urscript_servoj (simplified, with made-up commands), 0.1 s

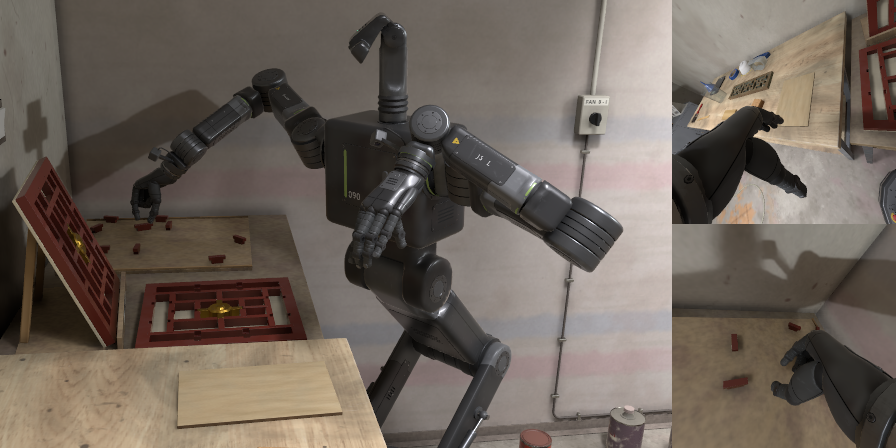R joints 58 120 -78 123 50 -54 107, 271 -605 933, 24 5 -97, 26 -97 1, 16, tips 15 25 125, 15 68 126, 6 44 74, -10 41 66, -21 39 60. L joints 78 69 -39 142 80 -103 64, 336 254 1082, 0 0 -100, -100 0 0, 96, tips 15 12 123, 21 -106 124, 4 -106 125, -13 -107 122, -28 -104 102. Torso joints 275. Base. Camera 1240 1021 1497, -69 -66 -30, -70 72 2
right: servoj([1.0197, 2.0911, -1.3548, 2.1465, 0.8726, -0.9374, 1.8724])
right: rq_move(212)
right: set_thumb([0.015, 0.025, 0.125])
right: set_index([0.015, 0.068, 0.126])
right: set_middle([0.006, 0.044, 0.074])
right: set_ring([-0.010, 0.041, 0.066])
right: set_little([-0.021, 0.039, 0.060])
left: servoj([1.3556, 1.2064, -0.6786, 2.4733, 1.3984, -1.8015, 1.1096])
left: rq_move(0)
left: set_thumb([0.015, 0.012, 0.123])
left: set_index([0.021, -0.106, 0.124])
left: set_middle([0.004, -0.106, 0.125])
left: set_ring([-0.013, -0.107, 0.122])
left: set_little([-0.028, -0.104, 0.102])
set_torso([0.275])
set_base([0.000, 0.000, 0.0000])

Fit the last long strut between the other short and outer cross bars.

right: servoj([1.0196, 2.0959, -1.4051, 2.0112, 0.8992, -1.0027, 2.0070])
right: rq_move(213)
left: servoj([1.3592, 1.2050, -0.6776, 2.4725, 1.4011, -1.8047, 1.1098])
set_torso([0.274])
set_base([0.000, 0.000, 0.0001])
